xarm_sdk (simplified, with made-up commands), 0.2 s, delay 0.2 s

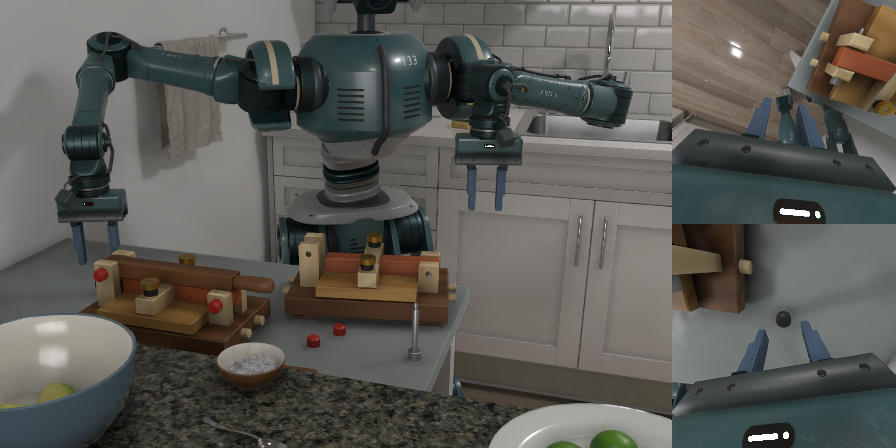R 210 -564 72, 0 1 -100, -22 -98 -1, 46. L 400 101 167, 0 0 -100, -37 -93 0, 35. Base. Camera 1537 -494 543, -91 26 -31, 27 96 -1
right.set_servo_cartesian([209.7, -564.4, 71.6, -179.7, 0.0, -12.6])
right.set_gripper_position(357)
left.set_servo_cartesian([399.6, 100.5, 167.5, -179.7, -0.2, -21.7])
left.set_gripper_position(270)
base.move(0.0, 0.0, 0.0)

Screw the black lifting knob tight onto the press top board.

right.set_servo_cartesian([210.7, -564.1, 63.2, -179.7, 0.1, -12.8])
left.set_servo_cartesian([399.4, 100.2, 167.6, -179.7, -0.2, -21.7])
base.move(0.1, 0.1, 0.0)
